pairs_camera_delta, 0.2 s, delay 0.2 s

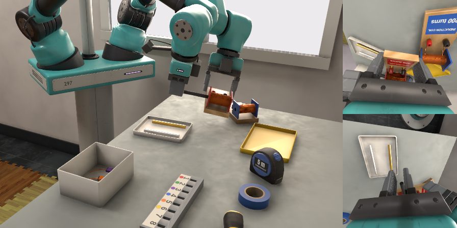R 15 -72 983, -17 76 63, 16 -61 78, 19. L 141 -71 1064, -23 97 11, 97 23 -1, 69. Camera 450, 3 -91 -41

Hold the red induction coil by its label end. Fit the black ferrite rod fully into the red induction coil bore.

R: position x=-2 y=+0 z=+0 rotation rx=+0.2 ry=-0.7 rz=+0.1 grip=-19 | L: position x=+0 y=-1 z=+0 rotation rx=-0.4 ry=-0.1 rz=+0.1 grip=-12
